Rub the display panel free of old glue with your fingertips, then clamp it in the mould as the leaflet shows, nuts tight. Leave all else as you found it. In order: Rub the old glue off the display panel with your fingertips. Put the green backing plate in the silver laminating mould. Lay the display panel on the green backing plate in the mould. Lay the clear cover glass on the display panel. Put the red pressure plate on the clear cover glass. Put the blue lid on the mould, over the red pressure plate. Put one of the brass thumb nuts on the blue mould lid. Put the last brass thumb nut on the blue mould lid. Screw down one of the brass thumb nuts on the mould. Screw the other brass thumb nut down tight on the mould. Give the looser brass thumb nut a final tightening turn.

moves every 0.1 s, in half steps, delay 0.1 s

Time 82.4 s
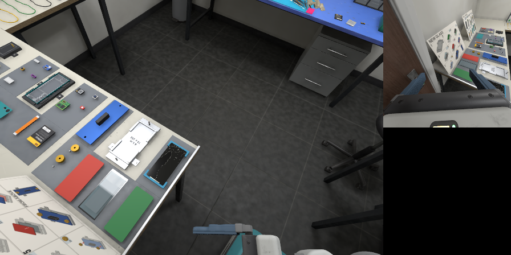C558 R511596242413549503501496600110e644541205

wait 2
B500500498
B500500495
B500500492
B500500488
B500500484
B500500481
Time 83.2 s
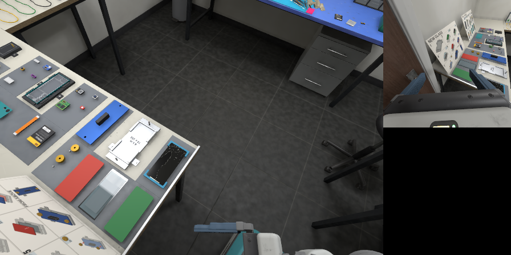C558 R511596243413549503502496600110e644541205

B500500479
B500500477
R499500502 B499500475
B500500474
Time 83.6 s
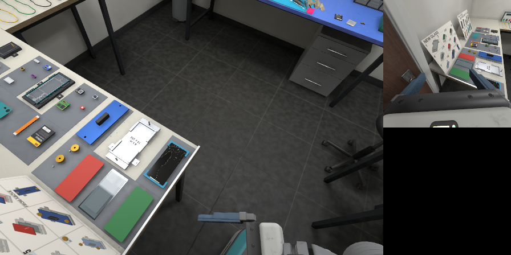C558 R512596247413549506505496600110e643541204

B500500472
B500501472
B499501471
B500501471
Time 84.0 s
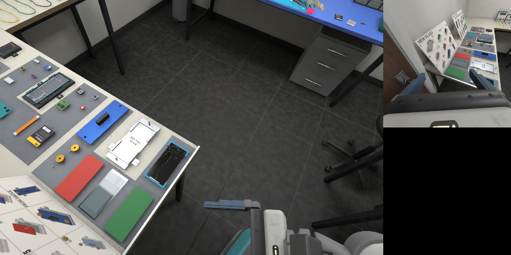C558 R514596253414549511510496599110e643541204

B500501472
B500501472
B500501474
B501501476
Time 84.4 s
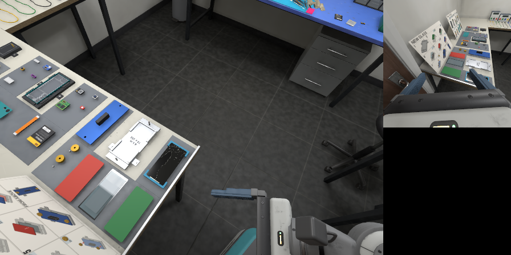C558 R517596259414549515515496599110e643541203

B500501477
B500502480
B500501482
R500500500 B500501485
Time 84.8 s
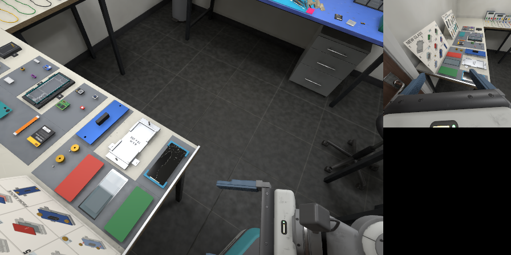C558 R519596263415549518519496598110e643541202

B500502488
hold
hold
hold
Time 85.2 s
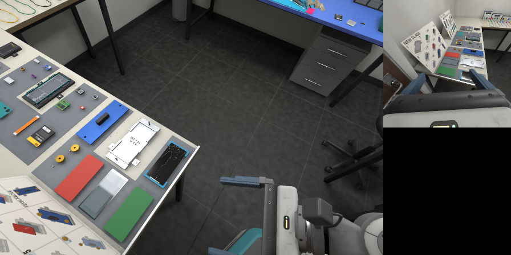C558 R520596265415549520520496598110e643541202

hold
hold
B500500500
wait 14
B502500497
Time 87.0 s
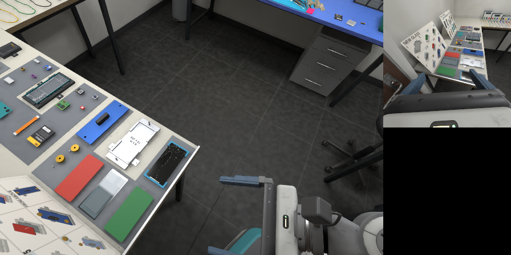C558 R520596265415549520520496598110e643541202

B511500487
B524499472
B535498454
R498502508 B540498442
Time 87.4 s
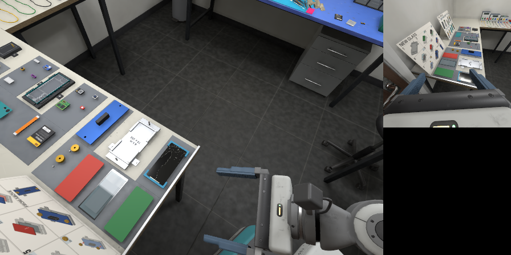C558 R518596272416549522523496597110e641541205

B537498437
R502500501 B528498443
B514498458
B505497472
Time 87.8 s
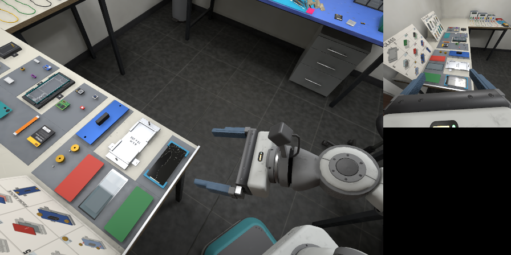C558 R516597295419550530533496594110e631541215

B504496477
R500500500 B508495470
B511496461
B514496450
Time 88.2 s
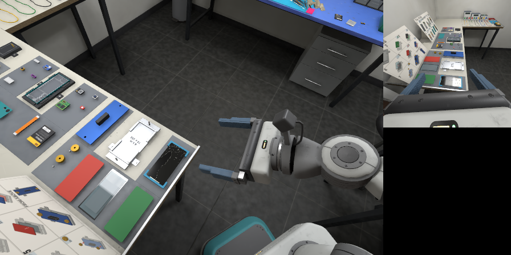C558 R519596301420549535538496592110e629541216

R502500501 B517495440
B520496430
R501500503 B522496421
B524496412
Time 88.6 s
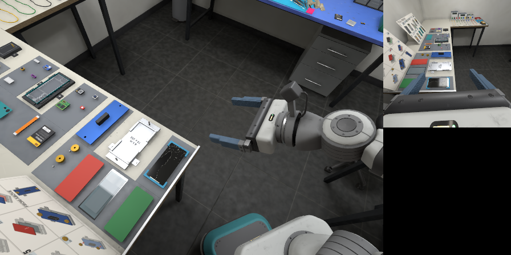C558 R528596320426549545550496587110e625541221

B525496404
B525497400
B527495394
B529494392
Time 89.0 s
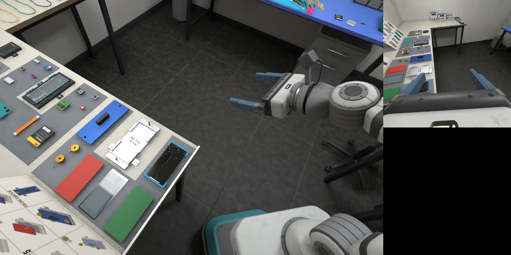C558 R547596346437549560567495574110e620541229

B527498395
B527496393
R506500502500502500500 B529494400
B525499408
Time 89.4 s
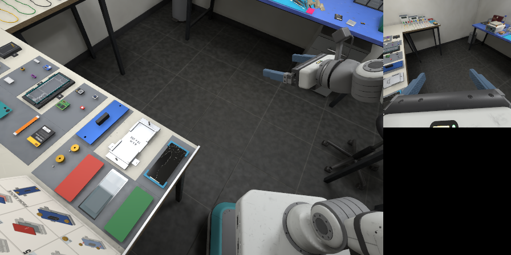C558 R578596372455549574584496554110e618541239

B525497408
B525494415
R511502506 B520499426
B518497431
